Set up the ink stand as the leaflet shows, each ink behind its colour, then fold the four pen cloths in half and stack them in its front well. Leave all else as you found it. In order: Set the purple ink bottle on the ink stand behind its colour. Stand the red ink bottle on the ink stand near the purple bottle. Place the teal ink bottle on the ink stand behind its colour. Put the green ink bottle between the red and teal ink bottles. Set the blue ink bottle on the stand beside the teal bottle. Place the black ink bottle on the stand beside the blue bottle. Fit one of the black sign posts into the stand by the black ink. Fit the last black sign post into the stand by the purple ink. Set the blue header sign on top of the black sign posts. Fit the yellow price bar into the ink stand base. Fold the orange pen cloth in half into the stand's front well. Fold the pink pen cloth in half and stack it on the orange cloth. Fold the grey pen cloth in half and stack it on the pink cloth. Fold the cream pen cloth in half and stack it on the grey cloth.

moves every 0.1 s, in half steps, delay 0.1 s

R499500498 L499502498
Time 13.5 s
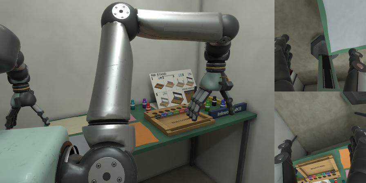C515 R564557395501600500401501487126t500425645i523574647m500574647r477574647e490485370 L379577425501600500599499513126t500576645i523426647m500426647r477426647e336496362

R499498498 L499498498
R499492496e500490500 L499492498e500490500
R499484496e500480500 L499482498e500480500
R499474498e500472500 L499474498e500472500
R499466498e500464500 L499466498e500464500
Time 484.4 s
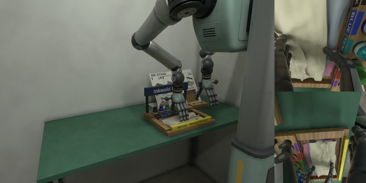C515 R607591527500600499543499410126t500424645i523574647m500574647r477574647e663475547 L559607511500600500457499590073t500515646i523424646m500424646r477424646e504493485

hold
hold
R497500497t500504500i500496500m500496500r500497500 L499498498
R494500496t500507500i500493500m500493500r500493500 L499492498
R492500494t500510500i500490500m500490500r500490500 L499486496
R489502493t500510499i500490499m500490499r500489499 L498482494
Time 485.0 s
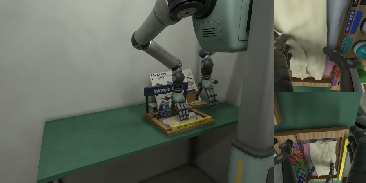C515 R607591526500600499543499409122t500429646i523569647m500569647r477569647e663475547 L559606511500600500457500590073t500515646i523424646m500424646r477424646e504492485

R487502492t500509499i500489499m500489499r500489499 L498480494
R485500493t500507500i500489500m500489500r500489500 L495478493
R485500493t500506500i500489500m500489500r500490500 L492480488
R485502493t500506500i500489500m500489500r500489500e478496504 L486482486
R484502491t500507499i500488500m500488500r500488500 L483486483
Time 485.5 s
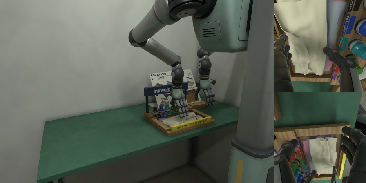C515 R603591525500600499542499409095t500440646i523553647m500553647r477553647e659476548 L557600509500600500457499590073t500515646i523424646m500424646r477424646e500489485

R483500493497500499500t500508499i500488500m500488500r500488500 L481490481
R483502493t500509499i500488500m500488500r500488500 L482494481
R485502493t500509500i500488500m500488500r500488500 L481494481
R485502493t500510500i500488500m500488500r500488500 L481494481
R485502493t500511500i500488500m500488500r500488500 L481492481e480486492
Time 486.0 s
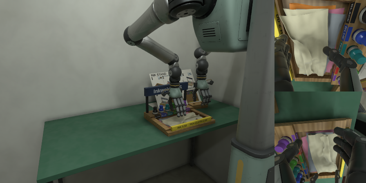C515 R598591523501600498543498410068t500451645i523536647m500536647r477536647e653476549 L552597505500600501457499590073t500515646i523424646m500424646r477424646e494487482

R485502493t500511500i500488500m500488500r500488500 L482494479e480484492
R485504493t500510500i500488500m500488500r500488500 L482494479
R485504493497500499500t500511500i500489500m500489500r500489500 L481494481
R485504495t500512500i500495500m500495500r500495500 L481494481
R483504495t500512500i500496500m500496500r500496500 L481494481
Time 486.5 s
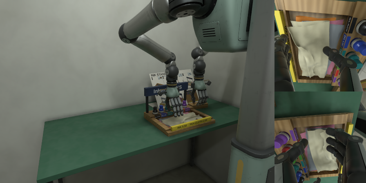C515 R594591522501600497542497409037t500465645i523519647m500519647r477520647e649478549 L547595500500600501457499590073t500515646i523424646m500424646r477424646e489484479

R483506495t500512500i500498500m500498500r500498500 L482494481
R485506495t500512500 L486494484
R486506497497500499500t500503499i500497499m500497499r500497499 L487496488
R486508497t500501500i500499500m500499500r500499500 L490498491
R486508497t500502500 L495500491
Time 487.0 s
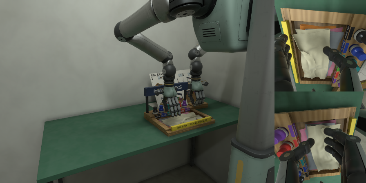C515 R589593521502600496542495410021t500478645i523516646m500516646r477516646e644479548 L542593496500600501457499590073t500515646i523424646m500424646r477424646e484482476

R486508497t500502500
R485508495t500508498i500497499m500497499r500497499 L499500498
R485508495497500499500t500502500i500501500m500501500r500501500
R484508497t500502500i500499500m500499500r500499500
R485508499t500506498i500497499m500497499r500497499
